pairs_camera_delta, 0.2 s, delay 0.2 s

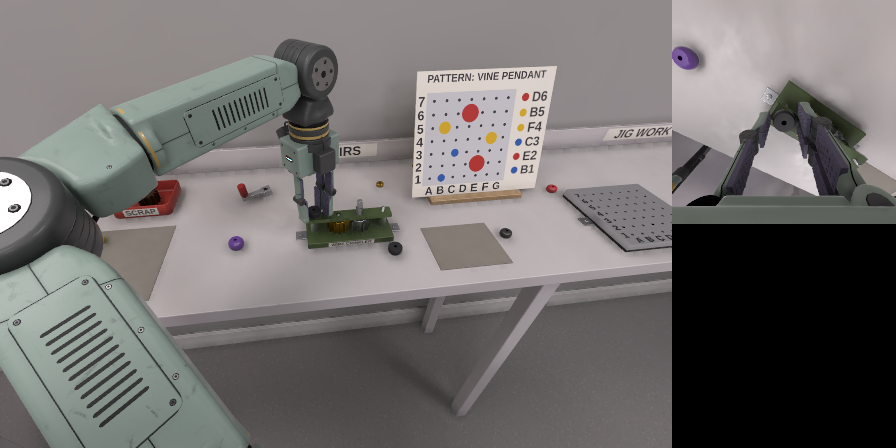R -42 -30 607, 0 76 66, 76 -43 49, 35. Camera 445, 0 -76 -66

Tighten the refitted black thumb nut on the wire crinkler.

position x=+0 y=-1 z=-1 rotation rx=+0.0 ry=-29.0 rz=-25.3
